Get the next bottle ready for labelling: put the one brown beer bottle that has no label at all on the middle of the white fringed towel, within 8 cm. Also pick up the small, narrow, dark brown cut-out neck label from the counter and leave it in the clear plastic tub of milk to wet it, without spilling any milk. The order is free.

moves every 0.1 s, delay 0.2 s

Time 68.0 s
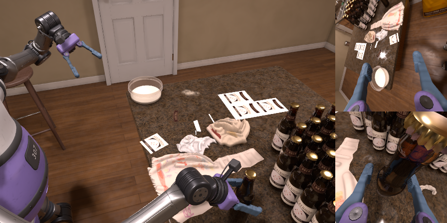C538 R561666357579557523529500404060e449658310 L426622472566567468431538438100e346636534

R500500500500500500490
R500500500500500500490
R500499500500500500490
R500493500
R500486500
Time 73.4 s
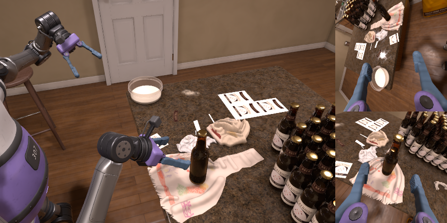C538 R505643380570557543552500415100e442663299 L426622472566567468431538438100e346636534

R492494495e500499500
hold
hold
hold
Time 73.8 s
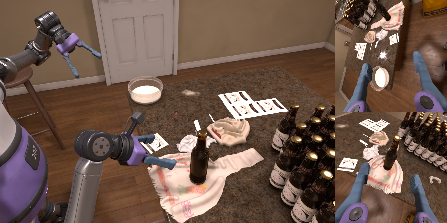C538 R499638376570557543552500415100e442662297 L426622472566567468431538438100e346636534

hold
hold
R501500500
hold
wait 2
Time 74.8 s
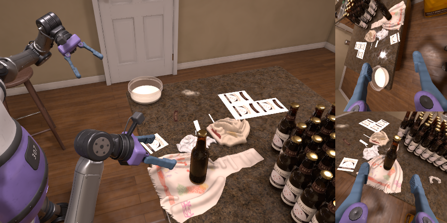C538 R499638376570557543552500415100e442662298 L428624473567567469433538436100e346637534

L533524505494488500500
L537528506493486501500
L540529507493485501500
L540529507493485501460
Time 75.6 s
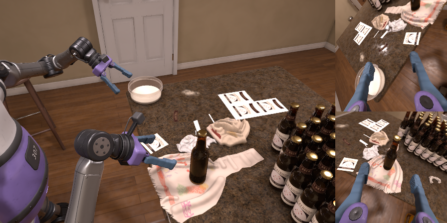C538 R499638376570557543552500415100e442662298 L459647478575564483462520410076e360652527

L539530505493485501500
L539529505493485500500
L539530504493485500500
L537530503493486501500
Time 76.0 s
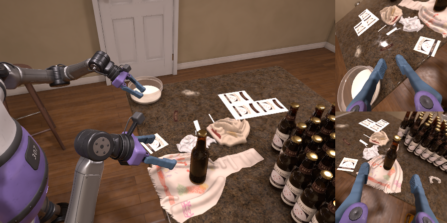C538 R499638376570557543552500415100e442662298 L477660481576564493483509402024e370660519

L532526502495490500500
L526521502498495499500
L519515501
L513510501
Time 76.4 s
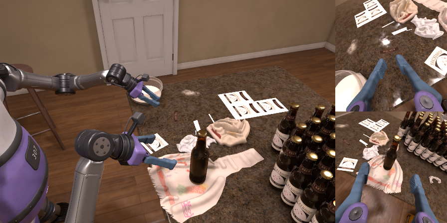C538 R499638376570557543552500415100e442662298 L492673482576565500500500400024e379666509

L507505501
L503502501
hold
hold
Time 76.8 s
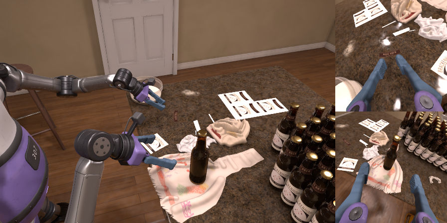C538 R499638376570557543552500415100e442662298 L497677482577564501501500400024e382667506

L508504500
L517508500
L525512499
L528514500
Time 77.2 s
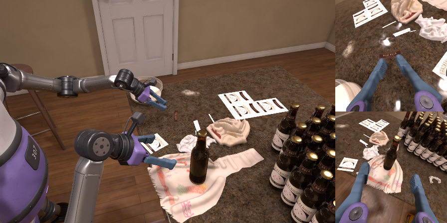C538 R499638376570557543552500415100e442662298 L499678482577564501501500400024e383667505

L527518500
L523520500
L514520500
L506518500
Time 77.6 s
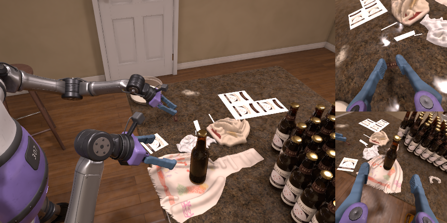C538 R499638376570557543552500415100e442662298 L511685482577564501501500400024e391666499

L501514500
L500509500
hold
L500507500500500501490
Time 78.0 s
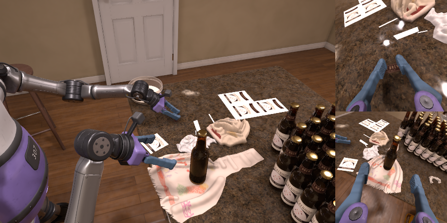C538 R499638376570557543552500415100e442662298 L514691482577564501501500400024e393667495

hold
L499508500500499501490
L499508500500499501493
L499508500500500502493
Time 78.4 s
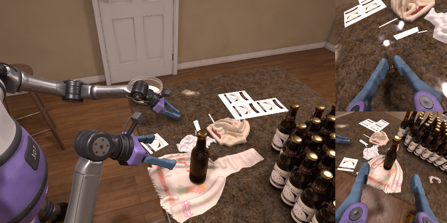C538 R499638376570557543552500415100e442662298 L514691482577563501501500400014e393667495

hold
L500507501500500501495
hold
L499506501
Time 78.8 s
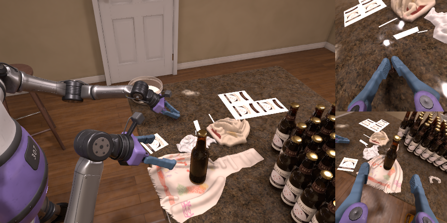C538 R499638376570557543552500415100e442662298 L514691482577564501501500400002e393667495

L499501501
L499493501
L500481500
L500472500
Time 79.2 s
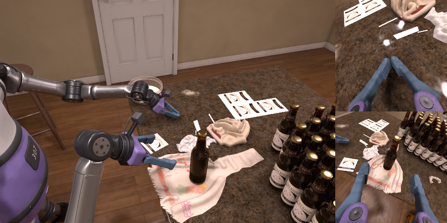C538 R499638376570557543552500415100e442662298 L514691482577564501501500400001e393667495

L500473500
L500478500
L501487500
hold
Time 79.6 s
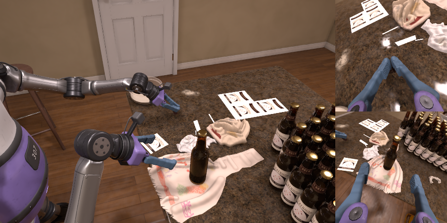C538 R499638376570557543552500415100e442662298 L514680482577564501501500400001e395664497

R500501500
hold
hold
hold
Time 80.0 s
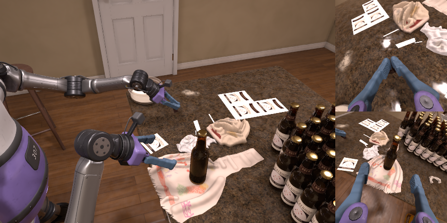C538 R499638376570557543552500415100e442662298 L514678482577564501501500400001e395662497

hold
hold
hold
hold
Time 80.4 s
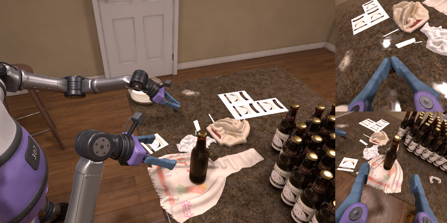C538 R499638376570557543552500415100e442662298 L514678482577564501501500400001e395662497

hold
hold
hold
hold
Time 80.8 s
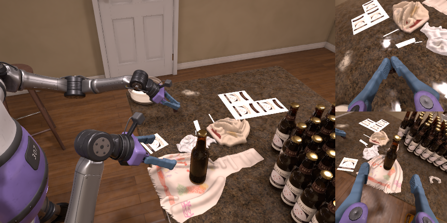C538 R499638376570557543552500415100e442662298 L514678482577564501501500400001e395662497

hold
hold
hold
hold
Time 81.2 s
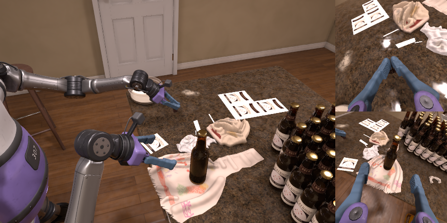C538 R499638376570557543552500415100e442662298 L514678482577564501501500400001e395662497

hold
hold
hold
hold
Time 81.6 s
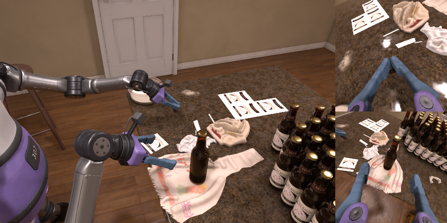C538 R499638376570557543552500415100e442662298 L514678482577564501501500400001e395662497

hold
hold
hold
hold
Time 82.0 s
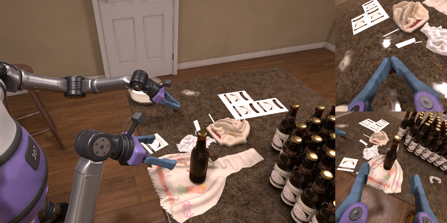C538 R499638376570557543552500415100e442662298 L514678482577564501501500400001e395662497

hold
hold
hold
hold
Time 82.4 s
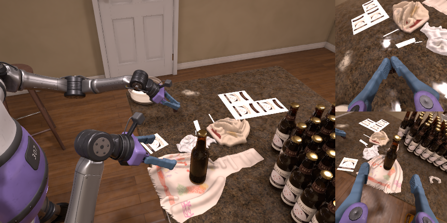C538 R499638376570557543552500415100e442662298 L514678482577564501501500400001e395662497

hold
L494492507500498501500
L487484515499496502500
L482477523499495503500
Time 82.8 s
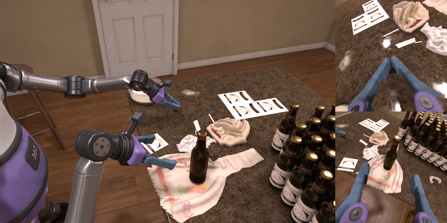C538 R499638376570557543552500415100e442662298 L513677483576565502503500400001e395662498

L479474527499494504500
L475473531499493505500
L471476535499492506500
L469485539499492505500
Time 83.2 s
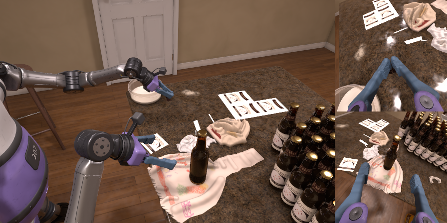C538 R499638376570557543552500415100e442662298 L505667493573568507510499401001e392659504

L467493542499492505500e479497519
L466498543499492506500
L466502542499492506500
L468512539499491505500
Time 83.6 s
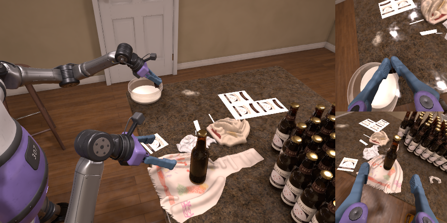C538 R499638376570557543552500415100e442662298 L491662511566573514523499403001e384656513

L472523534499492505500
L482535522500495504500
L492541510500497502500
L498538503
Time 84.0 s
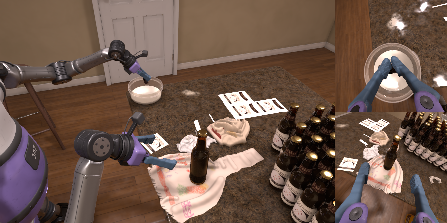C538 R499638376570557543552500415100e442662298 L477669526559578521534499406001e372656520

L499530501
L500521500
L500514499
L500507499
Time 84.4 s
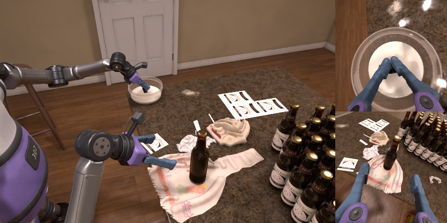C538 R499638376570557543552500415100e442662298 L476684528557579522535500407001e367661519

hold
hold
hold
hold
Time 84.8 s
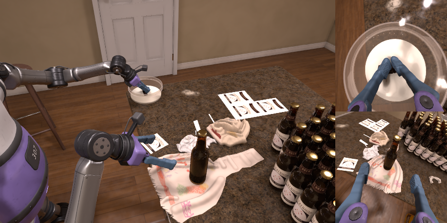C538 R499638376570557543552500415100e442662298 L476686528557579522535500406001e367662519

hold
hold
hold
hold
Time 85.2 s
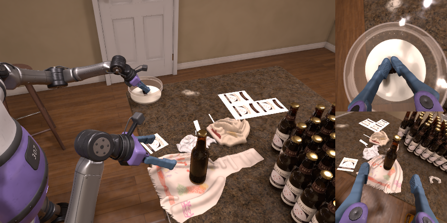C538 R499638376570557543552500415100e442662298 L476686528557579522535500406001e367662519

hold
hold
hold
hold
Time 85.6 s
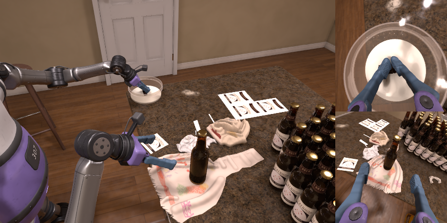C538 R499638376570557543552500415100e442662298 L476686528557579522535500406001e367662519

hold
hold
hold
hold
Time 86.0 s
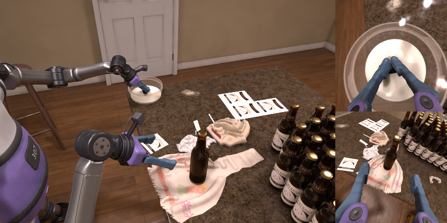C538 R499638376570557543552500415100e442662298 L476686528557579522535500406001e367662519

hold
hold
hold
hold
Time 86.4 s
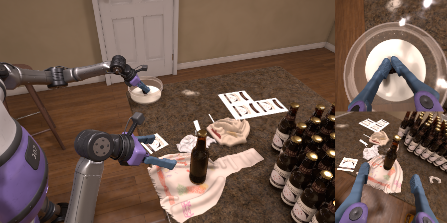C538 R499638376570557543552500415100e442662298 L476686528557579522535500406001e367662519

hold
hold
hold
hold
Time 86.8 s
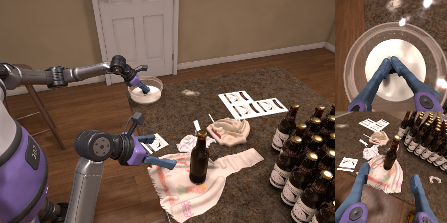C538 R499638376570557543552500415100e442662298 L476686528557579522535500406001e367662519

hold
hold
hold
hold
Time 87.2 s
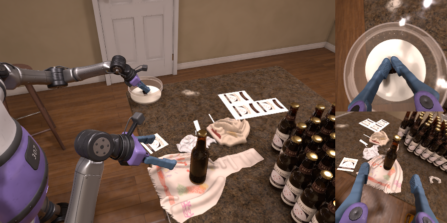C538 R499638376570557543552500415100e442662298 L476686528557579522535500406001e367662519

L500500500500500500539
hold
hold
hold
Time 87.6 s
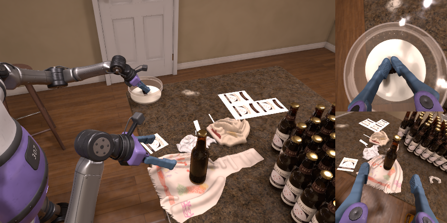C538 R499638376570557543552500415100e442662298 L476686528557579522535500406005e367662519

hold
L498494500
L496484499
L492472497
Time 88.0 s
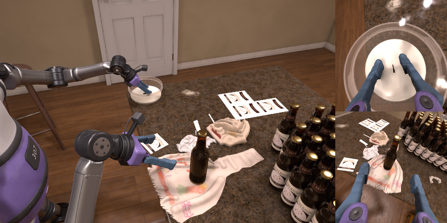C538 R499638376570557543552500415100e442662298 L476686528557579522535500406040e367662519

L488462495
L484458494501500498500
L480458492502500495500e487493509
L475463491502500494500
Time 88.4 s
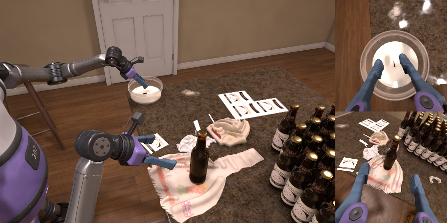C538 R499638376570557543552500415100e442662298 L472672526558578522535500407040e366659521

L471467490502500494500
L467470488502500493500
L465472487502500493500
L468476488502500494500
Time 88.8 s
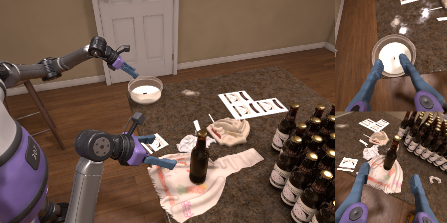C538 R499638376570557543552500415100e442662298 L460656522565572525536500407040e358655526

L474481490502500496500
L484488493501500497500
L494496497
L499500500
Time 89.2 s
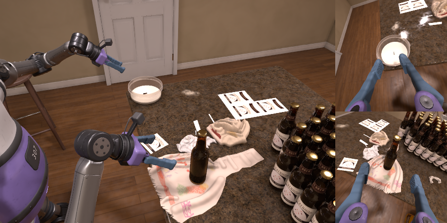C538 R499638376570557543552500415100e442662298 L447646517571565527536500407040e345650530

hold
hold
hold
hold
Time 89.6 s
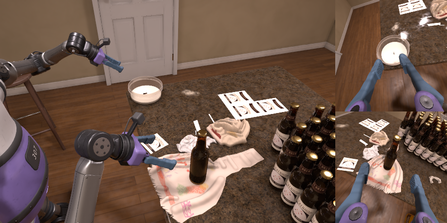C538 R499638376570557543552500415100e442662298 L446646516572564527536500407040e343649530

hold
hold
hold
hold
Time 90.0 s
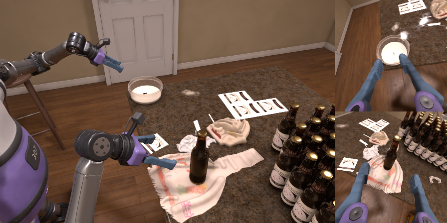C538 R499638376570557543552500415100e442662298 L446646516572564527536500407040e343649530

hold
hold
hold
hold
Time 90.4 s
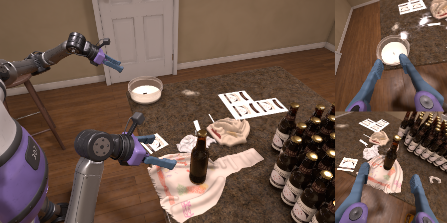C538 R499638376570557543552500415100e442662298 L446646516572564527536500407040e343649530

done
